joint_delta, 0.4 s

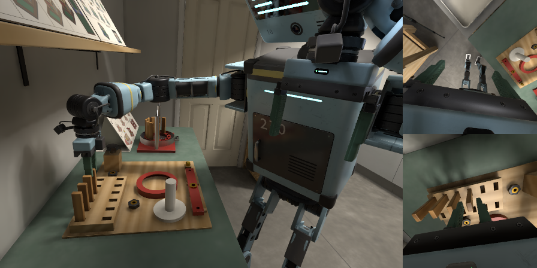R joints 97 47 -85 67 -95 85 54, 578 -400 124, 1 1 -100, -56 -83 -1, 30. L joints 116 36 -67 108 108 -114 78, 402 159 384, 0 0 -100, 0 -100 0, 110. Torso joints 479. Base. Camera 760 266 494, -67 -66 -34, -72 69 8

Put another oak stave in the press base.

R491498499496497489498500
